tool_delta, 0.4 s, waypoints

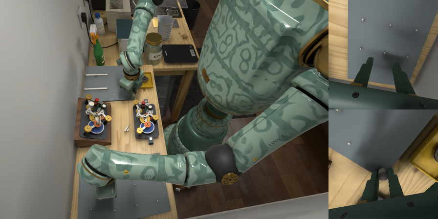R -70 697 532, -1 100 0, 55 1 84, 19. L -96 632 115, 0 100 0, 16 0 -99, 40. Base. Camera 731, 10 84 54, 99 -12 0

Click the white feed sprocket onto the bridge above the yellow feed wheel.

R484487454500499520490 L500500500
